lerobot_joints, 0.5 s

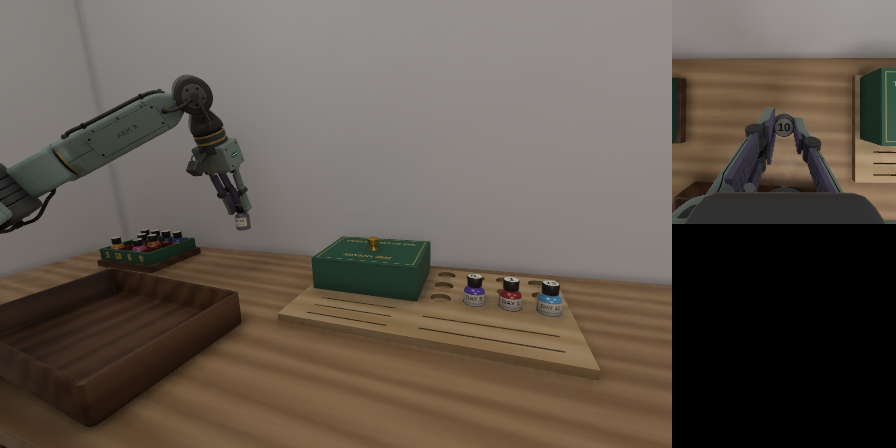R joints -56 93 63 101 -82 -100 -42, 789 63 180, 38 -1 -92, -2 -100 0, 22. Torso joints 612. Base. Camera 184 -436 293, 90 38 -23, 38 -92 -6
{"j1.pos": -55.7, "j2.pos": 92.7, "j3.pos": 62.7, "j4.pos": 100.7, "j5.pos": -82.3, "j6.pos": -99.9, "j7.pos": -41.8, "grip.pos": 19, "t1.pos": 611.9, "forward.pos": 0.0, "left.pos": 0.0, "turn_left.pos": 0.0}

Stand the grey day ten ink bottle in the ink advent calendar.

{"j1.pos": -66.3, "j2.pos": 90.1, "j3.pos": 60.9, "j4.pos": 94.9, "j5.pos": -82.3, "j6.pos": -99.0, "j7.pos": -25.1, "grip.pos": 10, "t1.pos": 615.0, "forward.pos": 0.0, "left.pos": 0.0, "turn_left.pos": 0.0}
